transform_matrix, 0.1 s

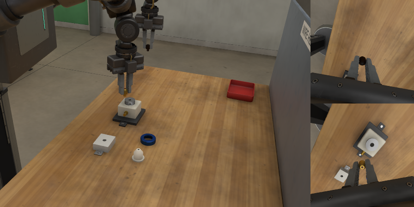R 439 -29 129, -1 0 -100, 78 62 -1, 17. L 479 269 196, 0 0 -100, 100 0 0, 17. Base. Camera 603 -946 575, -6 88 -47, 99 10 6
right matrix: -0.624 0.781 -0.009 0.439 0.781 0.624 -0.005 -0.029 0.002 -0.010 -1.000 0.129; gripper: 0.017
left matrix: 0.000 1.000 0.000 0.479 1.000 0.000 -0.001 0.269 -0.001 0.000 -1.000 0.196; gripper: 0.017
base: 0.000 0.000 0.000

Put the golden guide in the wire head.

right matrix: -0.624 0.781 -0.005 0.449 0.781 0.624 0.000 0.009 0.003 -0.004 -1.000 0.129; gripper: 0.011
left matrix: 0.000 1.000 -0.001 0.480 1.000 0.000 -0.002 0.269 -0.002 -0.001 -1.000 0.196; gripper: 0.011
